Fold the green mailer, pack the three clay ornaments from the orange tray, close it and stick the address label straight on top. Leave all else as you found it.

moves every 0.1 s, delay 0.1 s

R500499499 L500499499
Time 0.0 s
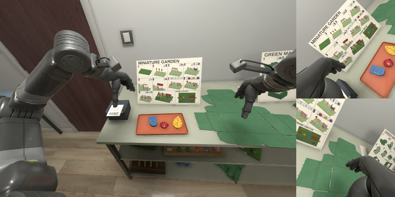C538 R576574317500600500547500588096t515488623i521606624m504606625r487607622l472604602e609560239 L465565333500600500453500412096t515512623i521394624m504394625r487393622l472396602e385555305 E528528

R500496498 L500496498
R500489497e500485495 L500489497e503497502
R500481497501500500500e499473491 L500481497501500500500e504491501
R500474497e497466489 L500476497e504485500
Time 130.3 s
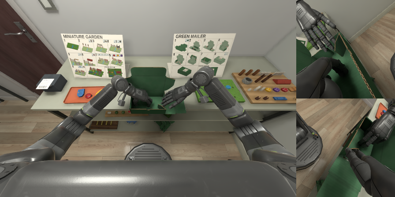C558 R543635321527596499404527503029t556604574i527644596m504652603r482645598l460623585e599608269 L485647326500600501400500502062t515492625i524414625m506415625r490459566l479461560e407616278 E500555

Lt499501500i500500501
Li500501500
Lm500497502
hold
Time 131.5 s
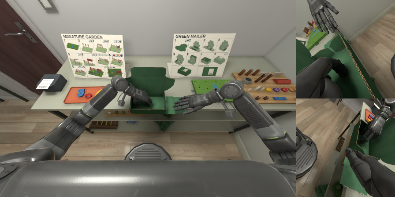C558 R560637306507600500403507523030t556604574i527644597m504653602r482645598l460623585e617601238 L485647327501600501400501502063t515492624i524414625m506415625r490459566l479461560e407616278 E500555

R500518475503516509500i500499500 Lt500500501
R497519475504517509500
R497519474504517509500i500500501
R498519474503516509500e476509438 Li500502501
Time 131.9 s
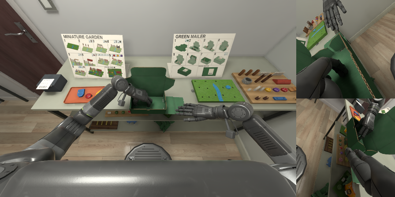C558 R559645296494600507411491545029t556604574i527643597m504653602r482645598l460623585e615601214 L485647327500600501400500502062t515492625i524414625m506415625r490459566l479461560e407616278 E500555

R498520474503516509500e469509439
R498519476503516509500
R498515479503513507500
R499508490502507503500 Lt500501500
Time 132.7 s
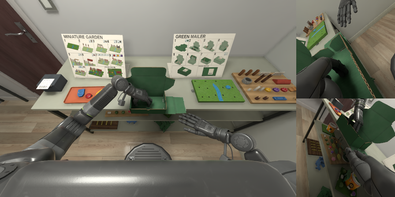C558 R559653285483597515427477564029t556604574i527644597m504653602r482645598l460623585e601604190 L486647327500600501400500502062t515492625i524414626m506415625r490459566l479461560e408616279 E500555

hold
R499501502
R502511504501504501500 Li500502500m500495502
R504525506503509502500 Li500502499
R499531507503513503500 Lt500501499
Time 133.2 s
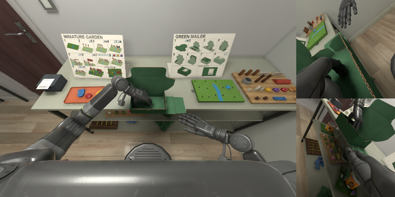C558 R560658286482597518431475568029t556604574i527644597m504653602r482645598l460623585e597606188 L486647327500600501400500502062t515492625i524415625m506415625r490459566l479461560e408616279 E500555

R493530509503516503500
R488520514502517502500 Li500499500
R486509519501517501500 Lt500501500
R492492518503508501500
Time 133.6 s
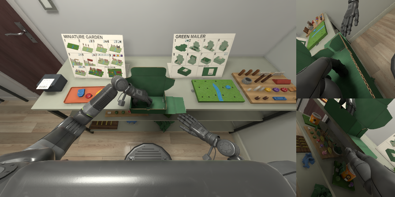C558 R556667291484596525450471582029t556604574i527644597m504653602r482645598l460623585e582615186 L486647327501600502400501502062t515492624i524416625m506414625r490459566l479461560e408617279 E500555

R500480513506497503500
R503478509506488504500 Lt500502501i500499501
R501482508504483503500e536489519
R500484510502481501500e533493526
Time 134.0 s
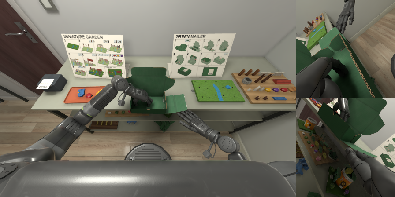C558 R556659295477593529442463572029t556604574i527644597m504652603r482645598l460623585e592612191 L485647327500600502400500502061t515492624i524416625m506415625r490459566l479461560e408616279 E500555

R501484512501480500500m501502498e530495530
R503483514499480499500 Li500498500
R505483515498480498500m501502497 Li500497500m499495502
R506482516498480498500m501503497
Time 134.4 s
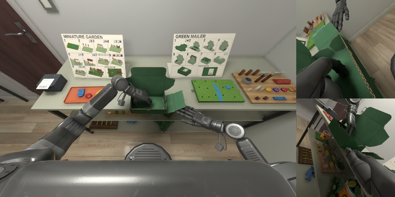C558 R557652300471593521423464553029t556604574i527644597m504652604r482645598l460623585e605610205 L485647327500600501400500502061t515491625i524416626m506414625r490459566l479461560e408616279 E500555

R506482516498480498500m501503496
R502482519498481497500m501503496 Lt500503500i500497500
R496481522499481496500m501499500
R491481525499481496500m500504494 Li500496500
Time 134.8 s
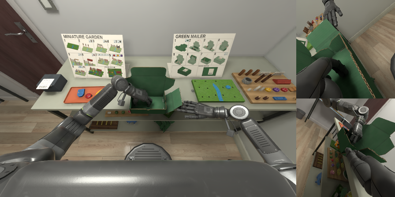C558 R558645307470595510410469529028t556604574i527644597m505650606r482645598l460623585e613607224 L485647327500600501400500502061t515491625i523416626m506414625r490459566l479461560e407616279 E500555

R487481527499481496500
R481483528499484496500m499507491
R473485528499487496500m499506491 Li501496500
R468489525499492496500m499505492 Li501495500
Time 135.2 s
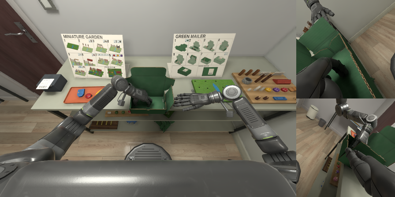C558 R551638317475597502403475506029t556604574i527644597m505653603r482645598l460623585e610608247 L485647327500600501400500502061t515491625i523416626m506414625r490459566l479461560e407616278 E500555

R468492522500496497500m499504492
R477495515m499500498 Lm500495501
Rm498501495 Lt500503499
R498501502500500500500m498500498
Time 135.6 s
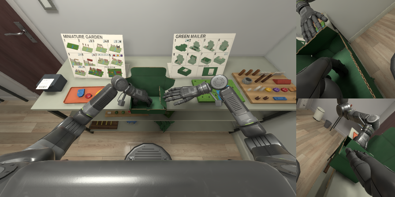C558 R542636323477597501403477502030t556604574i527644597m505654599r482645598l460623585e605610257 L485647326500600501400500502063t515491624i524413625m506414625r490459566l479461560e408616278 E500555

Rm498502496 Lt499504500
R499500501500500499500 Li500499500
Rm500498505 Lt500501500
Rt507496503i499497504m500496508
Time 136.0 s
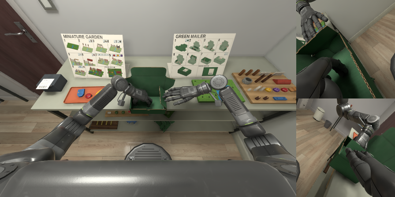C558 R542636323477597501403477502031t556604574i527644597m504655597r482645598l460623585e605610257 L485647327500600501400500502065t515493624i524413625m506414625r490459566l479461560e407616278 E500555

Rt522473517i499487513m501493509r501483514l501496505 Lm499496502
Rt517444535i498474521m502476519r504439522l504468518 Li499500500
Rt487419545i498474519m502461523r507405493l514430507 Lt500500501
Rt442411532i498477513m502465518r506421456l517425474
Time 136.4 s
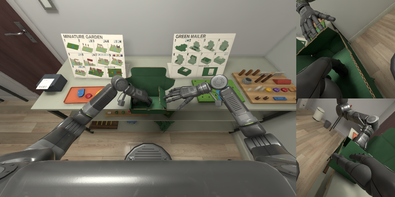C558 R542635323476597501403476502062t573550609i525620617m506635616r483578618l469585603e605610257 L485647327500600501400500502065t515494624i524413625m506414625r490459566l479461560e407616278 E500555

Rt448443516i499486507m501476510r507462449l509453459 Lt500499500m500497502
Rt464469500m500481504r502493472l506488471 Lt500499500i500501500
Rt486488497m500480504r500499491l503500488 Lm500497503
Rm500485502l502501495 Lt501498500
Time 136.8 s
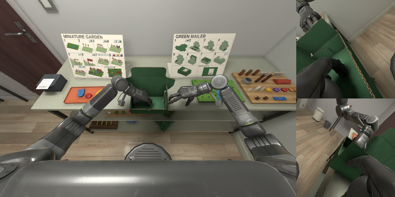C558 R542636323477597501403477502096t518491624i524606624m506604626r490541568l477539563e605610257 L486647326500600501400500502065t515494624i524413625m506414625r490459566l479461560e408616278 E500555

hold
Rm500501500r500500499 Lt500497500
Rt500501500i500497501m500500499 Li499501501
R492493504500500502500t500507501i500492501m500495499 Lt500496501m500496503
R482483507500500506500t500512501i500487501m500489499 Li500502500
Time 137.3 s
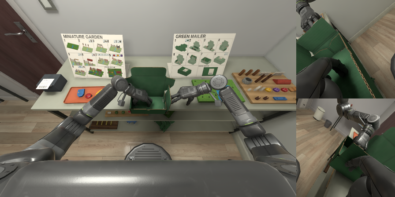C558 R542636323477597501403477502096t515489623i524603625m506599626r490540566l479539560e605610258 L486647327501600502400501502065t515494624i524414626m506414625r490459566l479461560e407616278 E500555

R476478508500500508500t500515501i500489500m500488500 Lt501496500
R475478508500500509500t500513500i500490499m500488500
R475487506500500509500t500512500i500490500m500488500
R477499504500500508500t500512500i500489500m500488500 Lt500496500i500499500
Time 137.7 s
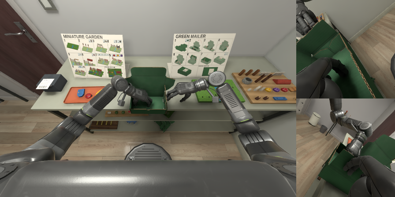C558 R532627326466594501406466502063t515506624i524587625m506582625r490540566l479539560e600613262 L486647327501600502400501502063t515492624i524416625m507414625r490459566l479461560e407616278 E500555

R479508502500500505500t500511500i500488500m500488500 Lm500497502
R481512501500500503500t500510500i500488500m500488500
R483514501499500500500t500510500i500488500m500488500
R485516501499500497500t500510500i500488500m500489500
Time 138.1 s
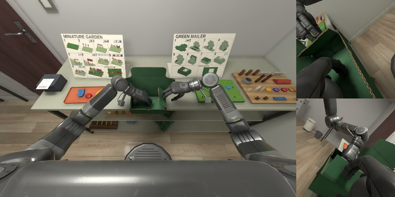C558 R523629326459591501409459502034t515520625i524571625m506567625r490540566l479539560e595616262 L485647327500600502400500502063t515492624i524415625m507414625r490459566l479461560e407616278 E500555

R488515501500500494500t500511500i500488500m500495500
R491515501500500490500t500511500i500494500m500496500
R493512501499500487500t500502499i500499499m500500501
R493509501499500484500t501507498i499499499m500498500r500500499l500500499
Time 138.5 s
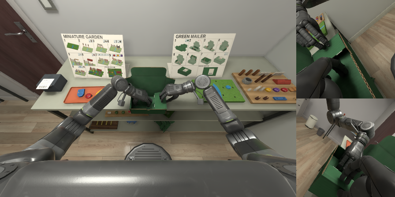C558 R519634327469595501405469502017t515526626i524559626m506558624r490540566l479539560e593616266 L485647327500600502400500502062t515492624i524415625m507414625r490459566l479461560e407616278 E500555

R493509501499500483500t501508497r500500498l500500498 Li500499500
R494509501499500482500r500500497l500500498 Lm499497502
R495510501499500482500
R495511501499500483500t500510498l501500499 Li500498500
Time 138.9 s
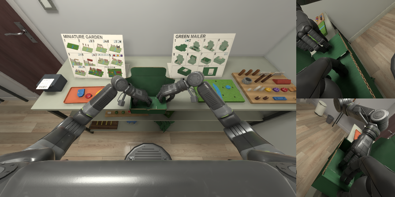C558 R518636327492600501400492502018t515525624i523559625m506558624r490540564l478539558e591612274 L485647327500600502400500502062t515492624i524415625m506414625r490459566l479461560e407616278 E500555

R495511501499500484500t501511497i500499499m500498499r500501499l501501499
R496511501500500485500t501513497r500501499l500501498
R496511501500500488500t501515497i500498499m500497499r500501498
R497510501499500490500t501516497 Lm500498502
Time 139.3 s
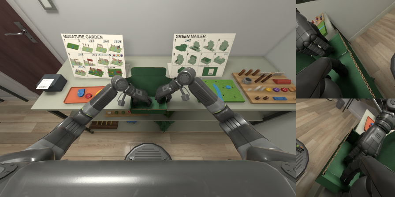C558 R518639327515599501401515502018t515524624i523558624m506557624r490541562l479540556e587610280 L485647327500600502400500502062t515491624i523415625m506414625r490459566l479461560e407616278 E500555

R498509500499500493500t501517496i500498500 Lt501498500
R500508500500500495500t501519496m499497499l501500499
R502509500t502520495r500500499
R504509501499500498500t502521495i500498499 Li500498501
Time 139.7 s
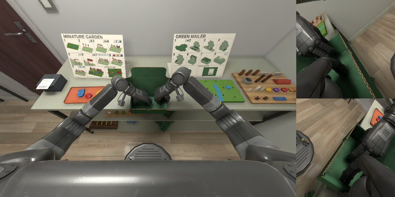C558 R518640327523597501403523502017t515524624i523556624m506557623r490541561l479540555e586610282 L485647327500600502400500502062t515491624i524415625m506414625r490459566l479461560e408616278 E500555

R505509501t502522494m500495499r500500499l500500499
R506509501499500500500 Lm500499502
R507509501t503523493i499496499m500494498r499501499 Lt501499500
R508508500499500500500t502524493m500492497 Lt501500501m500500502
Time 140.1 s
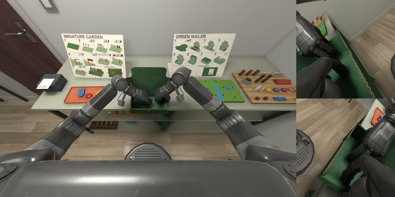C558 R519640327522598501402522502017t515525624i523557624m506558624r490541560l479540554e587610281 L486647327501600501400501502062t515490624i524414626m506413626r490459566l479461560e408616278 E500555

R509508500499501500500t502524493i499494498m499491497r500501499l500501499
R509507500498501500500t502524493i499492497m499489496r500500499 Li501499499m500501501
R509507500498500500500 Lt501501500
R507507501499500499500t503524492i499491496m500487495r500500499l500500499
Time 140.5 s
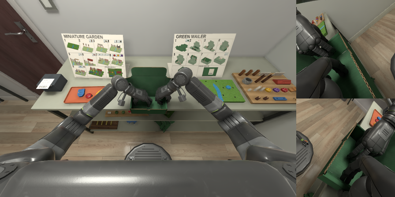C558 R520640327519598500402519502015t515528624i523558624m506560624r490542559l478541553e588610280 L486647327500600501400500502062t515490625i524414626m506413625r490459566l479461560e408616279 E500555

Lt501501500i500501500
Rt503525491i498489496m499485494r500501499 Lt501501500i499501500m499501502
Rt502526490r500501499
R507506500t502527490i498488496m499484493r500501499l501501499 Lt501502500
R507503500t503528489i498487495r500500499 Lm500501502
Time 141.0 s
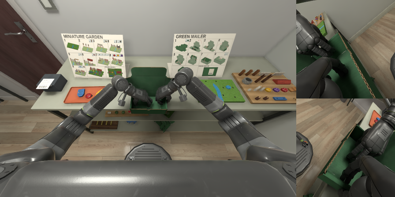C558 R520640327519598501402519502015t515529624i523558624m507560625r490543557l478541552e588610280 L486647327500600502400500502062t515492625i524414625m506414625r490459566l479461560e408616278 E500555

R507502500
Rm497483491r500500499l500500499 Li500501501
hold
Lm499501502
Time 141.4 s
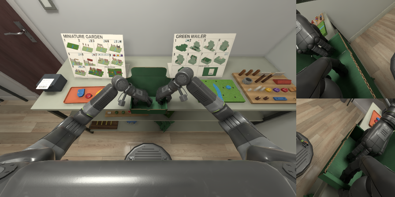C558 R520640326519598500402519502014t514530624i523558624m505560624r490543556l478542551e589610279 L486647326500600501400500502062t515492624i524414626m507414625r490459566l479461560e408616278 E500555

hold
Li500501500
hold
hold
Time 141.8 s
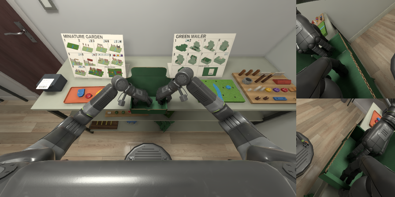C558 R520640326519598500402519501012t514531623i523558624m504559624r490543556l478542551e589610279 L486647326501600501400501502062t515492624i524415626m506414625r490459566l479461560e408616278 E500555

hold
R504505501 Lt500501500
R503507501t504525491i498486495m501485494
hold
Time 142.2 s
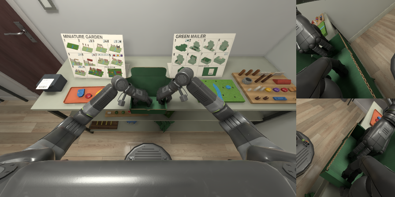C558 R521640326520598500402520502004t514535622i523554623m504554622r490543556l478542551e589610279 L486647327501600501400501502062t515492624i523415626m506415625r490459566l479461560e408616278 E500555

hold
Li500500499
Rt504525490
Li501500500m500500501
hold
Lt501500500
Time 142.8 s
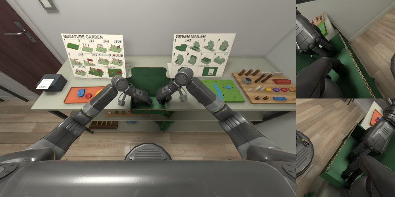C558 R521640326520598500402520502004t514534623i523553623m503553623r490543556l478542551e589610279 L486647327500600501400500502062t515492624i524415625m506414625r490459566l479461560e408616278 E500555

hold
R503506501499500500500t503523491i498491495m502490495
R504507501499500505500t502519493i498492496m502492496
R505509501499501509500t502516495i498493497m502493497
R505511501500501507500t501514496i498494498m501495498 Li500500501
R504513500t501512497i499495498m501496499
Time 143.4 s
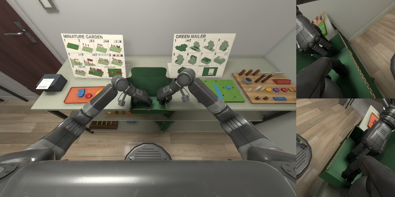C558 R521641327511599500401511502004t515533623i523553623m506553622r490543556l478542551e591611276 L486647327500600501400500502062t515492624i524415625m506414625r490459566l479461560e408616278 E500555

R504516500499500500500t501511497m500497499
R505516501i499496498
R505512501t501510497 Lt501501500i499500500
Rm500497499
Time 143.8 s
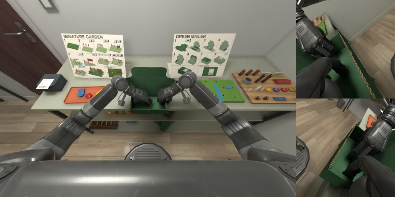C558 R521643327509600501400509502005t514533623i523553623m506553623r490543555l478542551e591612275 L486647327501600501400501502062t515491624i524414626m506414625r490459566l479461560e408616278 E500555

Rt502511496i500499500
hold
Rt502511497i500499500m499498500
R505512500
R505513500t501510497 Li500500499
R505513500m500497499
